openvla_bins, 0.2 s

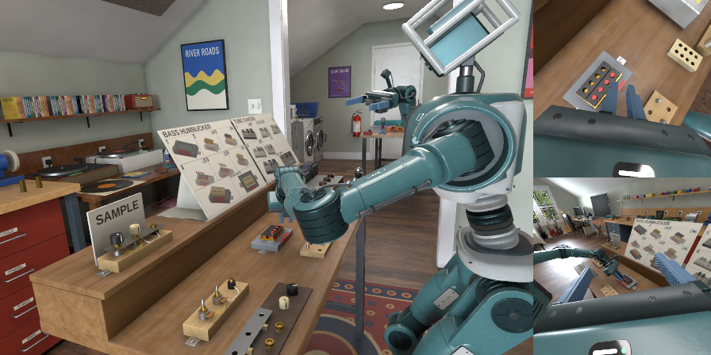R 316 -247 1169, -88 27 -38, -46 -31 84, 110. L 61 129 1082, 1 62 78, 100 -6 3, 16. Base. Camera 458, -5 -97 -23

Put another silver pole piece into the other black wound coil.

128 128 128 128 128 128 255 147 138 101 128 128 128 37 128 128 128
